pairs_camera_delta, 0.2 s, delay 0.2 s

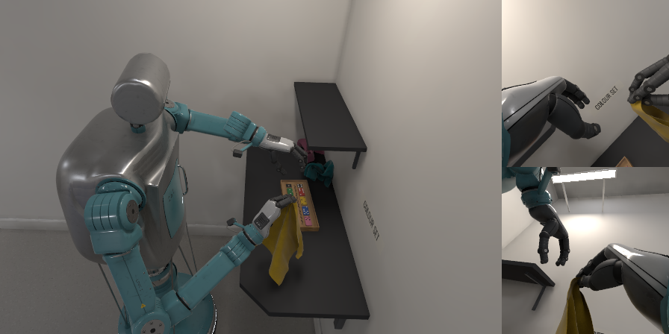R 117 98 931, 74 -33 59, 26 -67 -70, 0, tips 14 45 124, 22 49 125, 3 49 126. L 131 7 971, 44 77 46, -87 23 44, 46, tips 15 -16 124, 21 -77 125, 4 -77 125. Base. Camera 961, 3 -79 -61

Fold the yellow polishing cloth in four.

R: position x=+3 y=-7 z=-10 rotation rx=-5.0 ry=-1.2 rz=+2.8 grip=+1 thumb thumb_x=+8 thumb_y=+39 thumb_z=-24 index index_x=-5 index_y=-29 index_z=-17 middle middle_x=+3 middle_y=-16 middle_z=-10 | L: position x=-11 y=-10 z=+19 rotation rx=-0.6 ry=+1.9 rz=-2.4 grip=-1 thumb thumb_x=+0 thumb_y=+0 thumb_z=+0 index index_x=+0 index_y=+0 index_z=+0 middle middle_x=+0 middle_y=+0 middle_z=+0 | base forward=+0 left=+0 turn_left=+0.0
